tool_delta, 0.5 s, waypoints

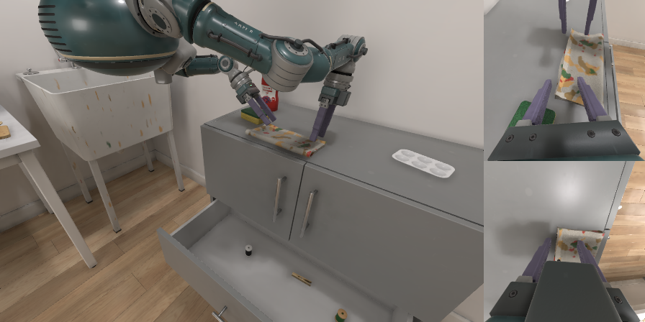R 228 279 583, -15 99 -6, -64 -15 -75, 52. L 98 278 693, 62 67 -41, -43 -15 -89, 52. Camera 1114, 1 54 84, 100 -1 0

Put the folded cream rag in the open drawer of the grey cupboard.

R500502513 L491502508500500500500
